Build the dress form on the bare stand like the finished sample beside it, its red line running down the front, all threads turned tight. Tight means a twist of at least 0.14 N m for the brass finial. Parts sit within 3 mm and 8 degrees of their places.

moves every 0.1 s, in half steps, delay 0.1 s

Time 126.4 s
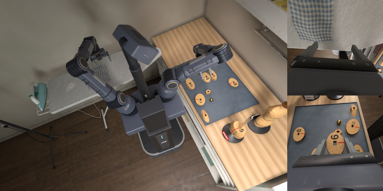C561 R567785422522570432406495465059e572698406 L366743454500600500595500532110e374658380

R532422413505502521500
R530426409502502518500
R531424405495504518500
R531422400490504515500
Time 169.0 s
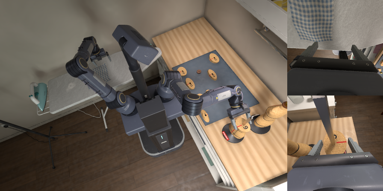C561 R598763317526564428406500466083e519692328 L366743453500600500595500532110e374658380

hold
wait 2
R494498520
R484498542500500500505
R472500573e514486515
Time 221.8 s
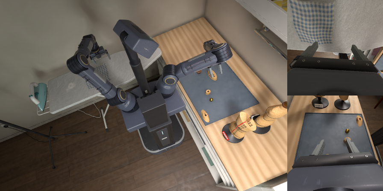C561 R584783426521564426407490464067e570695406 L364743459500600500594500534110e373658385

R497564604506498485500
R496560588504498491500
R496548564
R498534540
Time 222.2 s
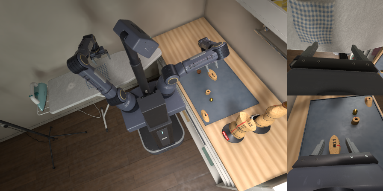C561 R583796448528564428407500464067e575713424 L364743459500600500594500534110e373658385

R499518519
hold
hold
hold
hold
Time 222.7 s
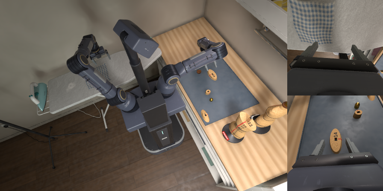C561 R583800452528564429407500463067e575718429 L364743459500600500594500534110e373658385

hold
R501496496
hold
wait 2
R502508487
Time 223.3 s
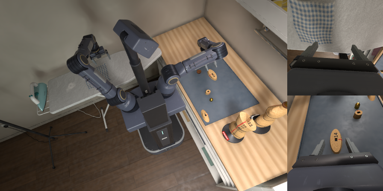C561 R583799451528564429407500463067e575718429 L364743459500600500594500534110e373658385

R506520475500502500500
R510534465
R513540465500504500500
R509540474
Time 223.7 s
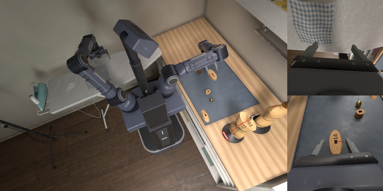C561 R585805446527564428407500464067e576720427 L364743459500600500594500534110e373658385

R504534483
R500518493
hold
R498498499
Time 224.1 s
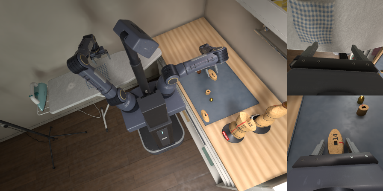C561 R586811444527564428406500465067e578724425 L364743459500600500594500534110e373658385

R498498499500500500481
hold
R500498497
hold
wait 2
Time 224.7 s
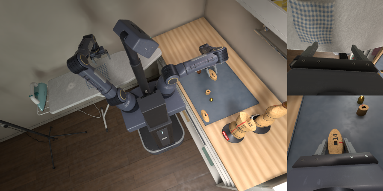C561 R586811444526564428406500465054e578724425 L364743459500600500594500534110e373658385

hold
hold
R500480497
R500456493
R502430480503500500500
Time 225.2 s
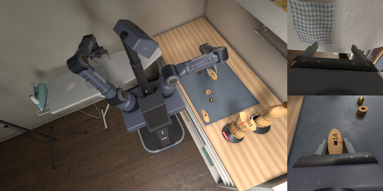C561 R586808444527564428406500465053e577723425 L364743459500600500594500534110e373658385

R504412464504500501500
R505404445508500503500
R507404429511502505500
R506408416514502508500
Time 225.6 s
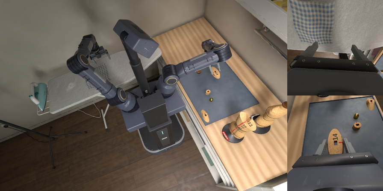C561 R587790435526568431406500465053e575707415 L364743459500600500594500534110e373658385

R506414409515502510500
R505416403511502513500
R505420400505502513500
R505420397500502514500
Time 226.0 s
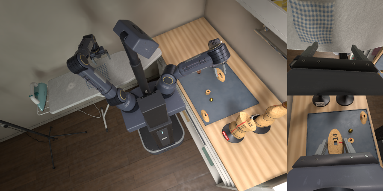C561 R589773416520575437406496466053e562683395 L364743458500600500594500534110e373658385

R505418393494502515500e415436454
R504418392488500513500e420448465
R503416389486500510500e424456472
R502416391485500504500e424460472
